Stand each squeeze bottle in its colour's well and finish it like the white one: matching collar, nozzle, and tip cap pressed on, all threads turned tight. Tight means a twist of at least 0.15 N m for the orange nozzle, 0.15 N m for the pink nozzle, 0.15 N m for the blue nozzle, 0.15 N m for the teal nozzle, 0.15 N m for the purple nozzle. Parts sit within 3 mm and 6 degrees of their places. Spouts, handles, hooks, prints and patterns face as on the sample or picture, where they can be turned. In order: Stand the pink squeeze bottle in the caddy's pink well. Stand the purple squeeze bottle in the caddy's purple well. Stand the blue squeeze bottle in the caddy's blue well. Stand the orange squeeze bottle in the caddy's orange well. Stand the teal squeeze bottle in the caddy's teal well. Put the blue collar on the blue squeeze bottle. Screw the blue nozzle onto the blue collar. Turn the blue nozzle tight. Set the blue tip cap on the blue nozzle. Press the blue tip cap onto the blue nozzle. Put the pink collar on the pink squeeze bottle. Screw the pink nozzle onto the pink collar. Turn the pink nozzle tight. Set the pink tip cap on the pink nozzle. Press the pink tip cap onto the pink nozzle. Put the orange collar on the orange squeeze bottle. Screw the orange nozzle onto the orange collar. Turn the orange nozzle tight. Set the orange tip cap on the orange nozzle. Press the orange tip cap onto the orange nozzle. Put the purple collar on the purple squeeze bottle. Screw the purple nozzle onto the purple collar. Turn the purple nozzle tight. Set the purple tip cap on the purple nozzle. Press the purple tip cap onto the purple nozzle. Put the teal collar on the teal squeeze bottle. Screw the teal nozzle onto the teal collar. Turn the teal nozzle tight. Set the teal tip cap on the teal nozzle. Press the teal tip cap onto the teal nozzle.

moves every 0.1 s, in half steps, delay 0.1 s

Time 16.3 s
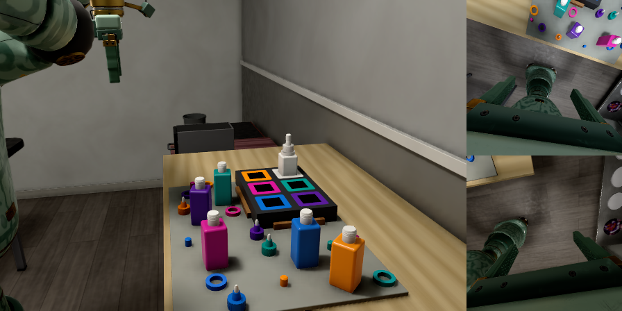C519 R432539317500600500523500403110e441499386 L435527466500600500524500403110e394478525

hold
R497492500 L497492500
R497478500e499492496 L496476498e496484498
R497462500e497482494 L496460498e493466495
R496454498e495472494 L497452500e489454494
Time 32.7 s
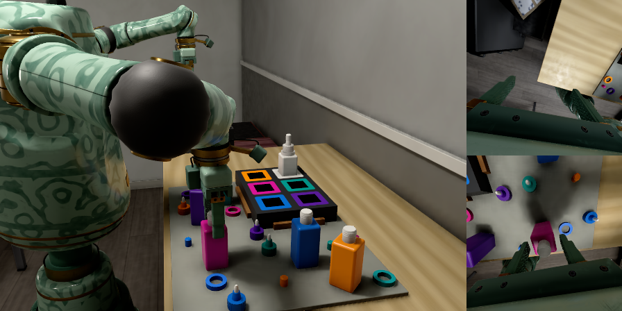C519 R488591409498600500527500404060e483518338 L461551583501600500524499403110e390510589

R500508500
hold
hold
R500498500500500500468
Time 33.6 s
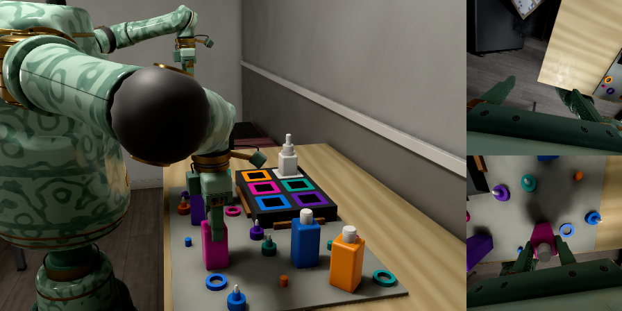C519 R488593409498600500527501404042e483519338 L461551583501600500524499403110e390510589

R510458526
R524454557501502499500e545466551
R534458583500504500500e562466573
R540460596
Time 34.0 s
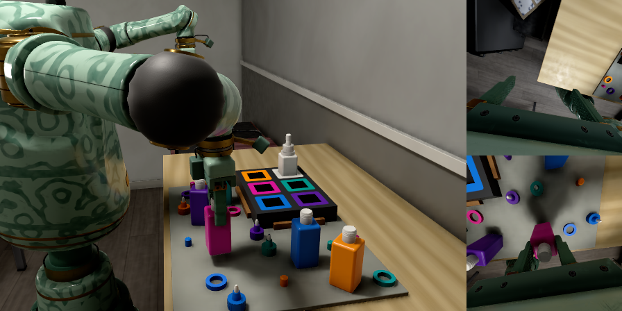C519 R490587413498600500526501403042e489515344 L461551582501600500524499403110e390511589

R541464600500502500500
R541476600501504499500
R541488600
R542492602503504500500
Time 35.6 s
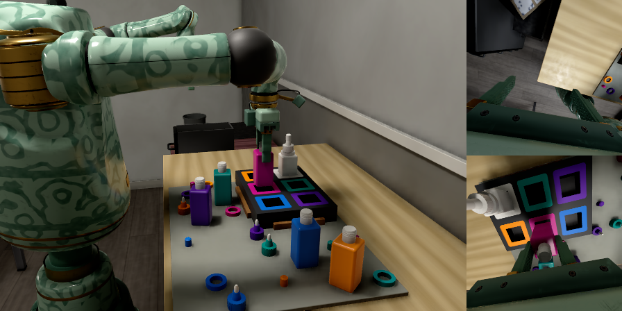C519 R516581476497600500517501402042e506512405 L461551583501600500524499403110e390511589

R501506499
R503512497501500499500
R501514499
R500512500
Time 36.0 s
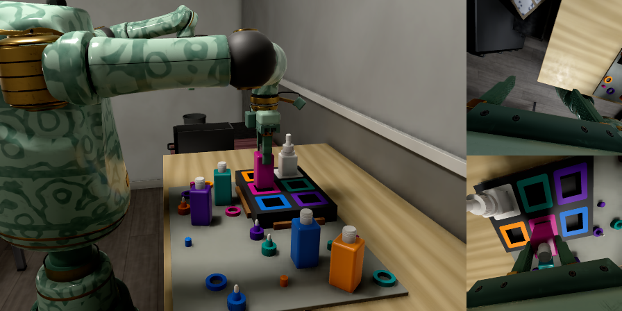C519 R516583476498600501517501402042e506513405 L461551583501600499524499403110e390511589

R499514499
R499518499
R500526500
R500530500
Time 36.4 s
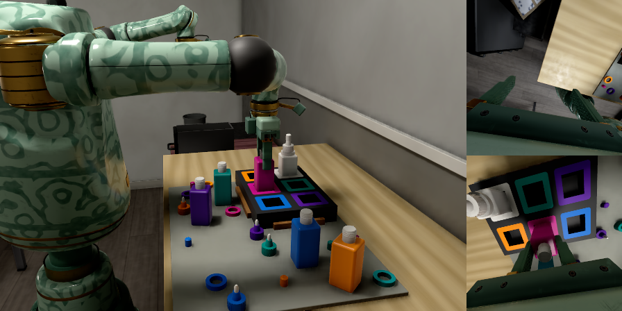C519 R516586475498600501517501402042e506515405 L461551583501600499524499403110e390511589

R499524499
R500516500
hold
hold
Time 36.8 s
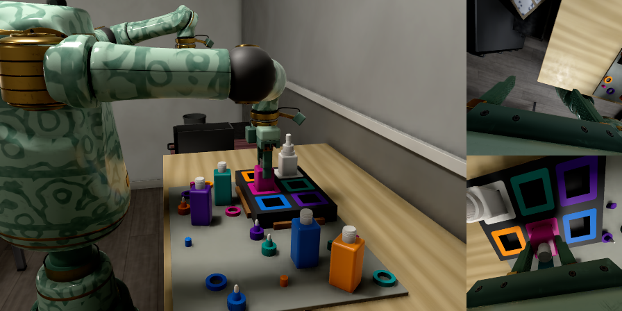C519 R517591476498600501517501402042e506519405 L461551583501600499524499403110e390511589

hold
R499502499500500500513
hold
hold
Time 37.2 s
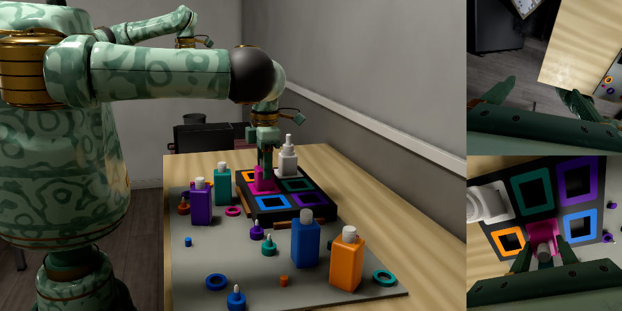C519 R516592475498600501517501402055e506519405 L461551583501600499524499403110e390511589

hold
R500496500
R500476500
R496452498500498500500
R481436488500488500500
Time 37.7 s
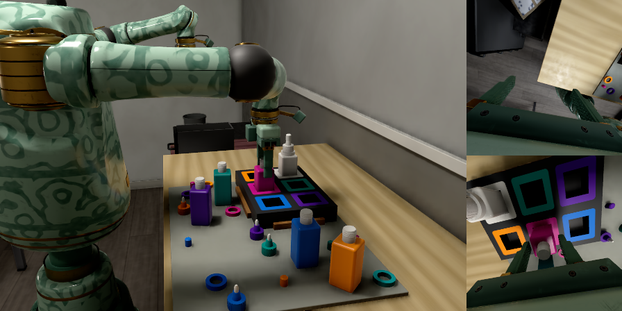C519 R517589476498600501518501402055e506518405 L461551583501600499524499403110e390511589

R462436475500474500505
R441458461500456500500
R426482450500440500500
R418496444500432500500
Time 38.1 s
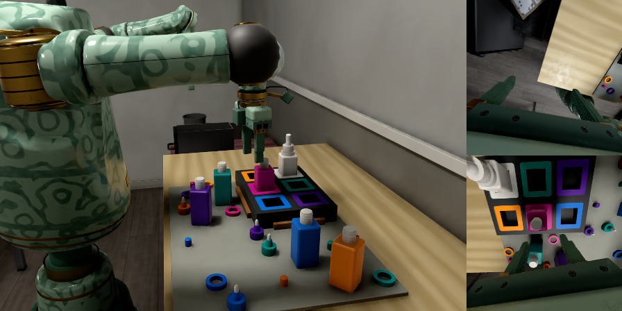C519 R507578469498600501541502409060e506510398 L461551583501600499524499403110e390511589

R415500444497430500500e500514449
R415502444497430500500
R419502449499432501500
R428502452499432501500
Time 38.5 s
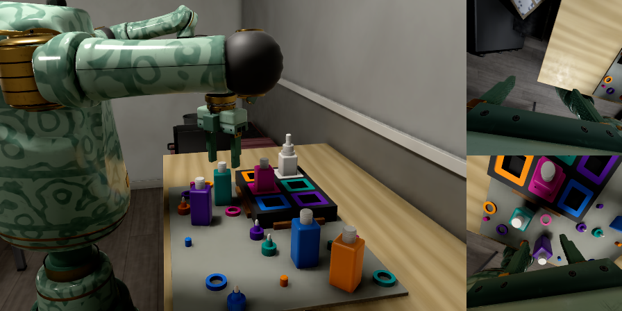C519 R490577457499600501581502441060e506512387 L461551583501600499524499403110e390511589

R440502460499432501500
R460508474499442501500
R480514486499456501500
R490512495499476501500
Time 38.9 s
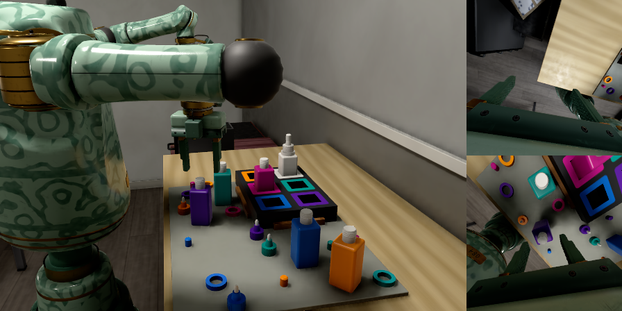C519 R479578450498600501598502482060e506515382 L461551583501600499524499403110e390511589

R496504498
hold
R500498500500500500500
hold
R500504500
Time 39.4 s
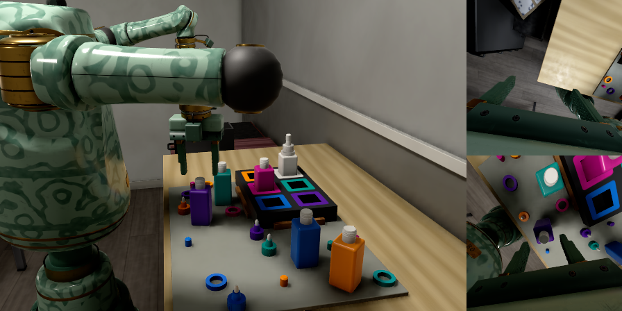C519 R478579450498600501599503489060e506517382 L461551583501600500524499403110e390511589

R499524499e497526500
R499544499499498501500e496544501
R499554499
R499552499
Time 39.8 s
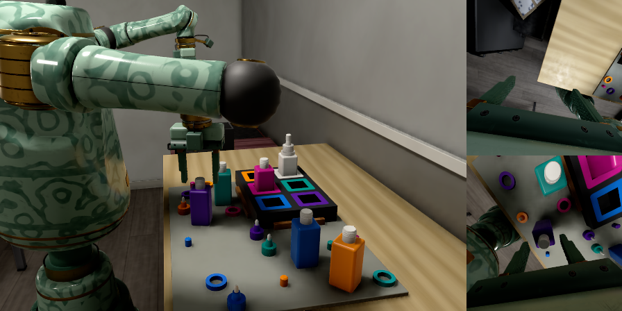C519 R478584450497600500599503490060e505522382 L461551583501600500524499403110e390511589

R500536500
R500520500
hold
R499502499
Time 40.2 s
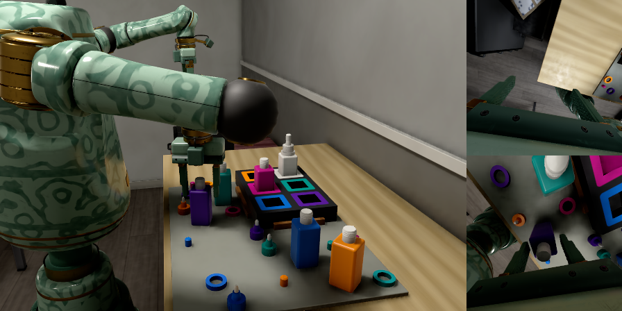C519 R478593450497600500599503490060e504528382 L461551583501600500524499403110e390511589

hold
R499500499500502500468
R500500500
hold
hold
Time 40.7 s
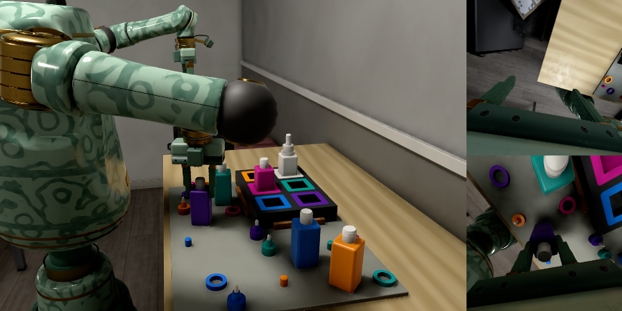C519 R478593450497600500599503489043e504528382 L461551583501600500524499403110e390511589

R504488502500498500500
R511468501500496500500
R532454503501494499500
R563452508500492500500
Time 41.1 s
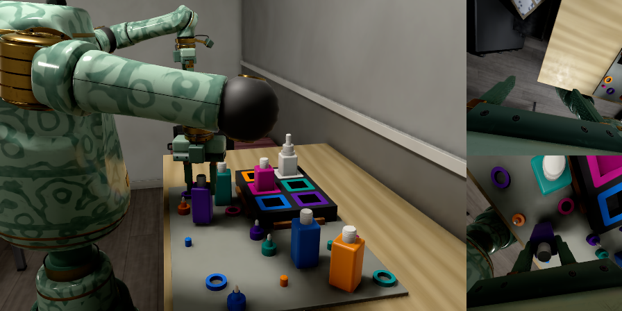C519 R479590450497600500599503491042e505526381 L461551583501600499524499403110e390511589

R584458510500490500500
R596466511500490500500
R597474510500490497500e500502500
R597484513500490497500e501508510
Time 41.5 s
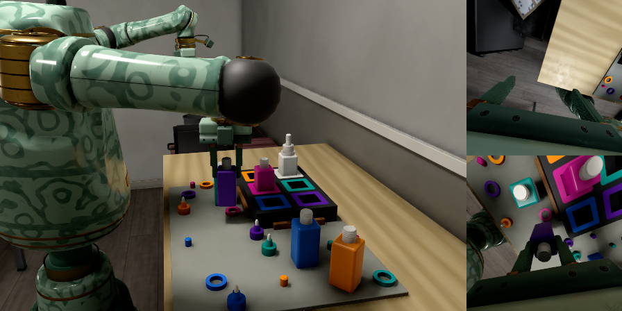C519 R496582452496600500600504498042e505520380 L461551583501600500524499403110e390511589

R600492513501490499500
R600494513501490499500
R600494513500490497500
R600494513500490497500
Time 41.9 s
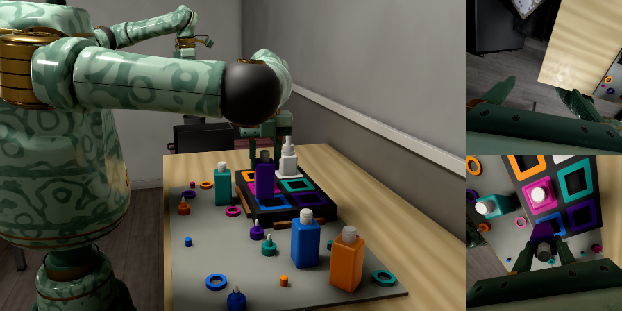C519 R518580455497600501600503505042e505522383 L461551583501600500524499403110e390510589

R591494512500490497500
R579496510500490497500
R558502508500490497500
R532512503500492497500
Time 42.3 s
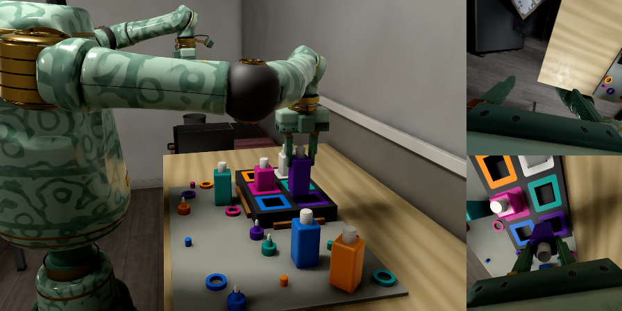C519 R538579458497600501599502513042e506523393 L461551583501600500524499403110e390510589

R513514502500494497500
hold
hold
hold
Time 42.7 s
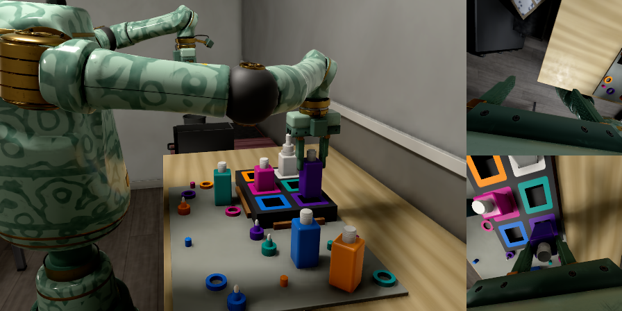C519 R543581459499600502598501517042e506524395 L461551583501600500524499403110e390510589

hold
R500506500
R499512501499500501500
R499512501
